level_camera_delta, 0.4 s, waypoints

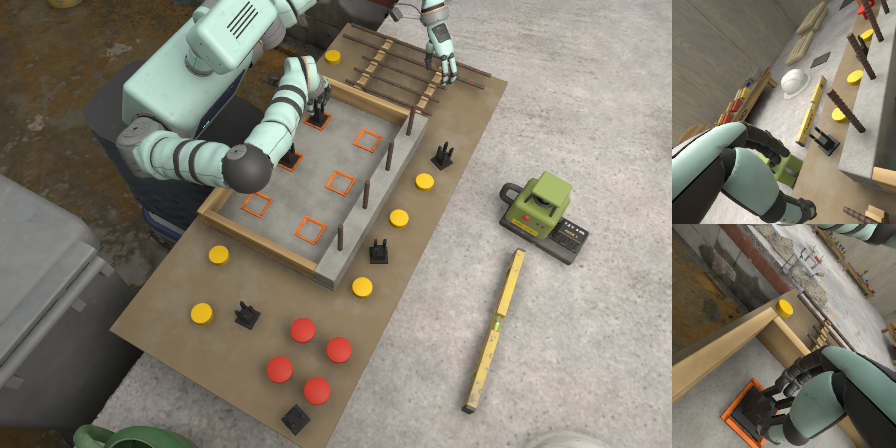R -49 954 858, -4 100 -8, 47 9 88, 36, tips 12 14 105, 17 62 106, 3 62 105. L 242 845 861, 4 100 -7, -49 8 87, 53, tips 13 -8 105, 18 -73 106, 4 -75 105. Base. Camera 1217, 0 88 47, 100 0 0

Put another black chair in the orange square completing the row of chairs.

R496439463500506500518t500492500i500510500m500510500 L517553420489493493499t500502500i500501500m500503500
